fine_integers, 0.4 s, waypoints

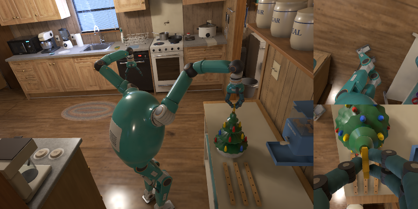R 382 -476 345, 3 -3 -100, 78 -62 4, 2, tips 0 -10 145, 12 9 146, -12 9 146. L 237 525 270, 0 0 -100, 89 -46 0, 126, tips 0 75 145, 12 -74 147, -12 -74 147. Base. Camera -457 -1080 1000, 41 74 -53, 83 -55 -12
38225,-47586,34519,27960,13541,222,208,0,-1015,14506,1152,908,14633,-1151,899,14647,23732,52458,26970,-26779,-16374,31,12610,0,7514,14545,1151,-7403,14656,-1152,-7404,14655,0,0,0

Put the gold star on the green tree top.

38234,-47568,32885,28097,13611,159,0,0,974,13481,1152,-701,13867,-1151,-713,13879,23717,52474,27003,-26852,-16382,74,12610,0,7514,14544,1152,-7403,14656,-1152,-7404,14655,-24,-30,5
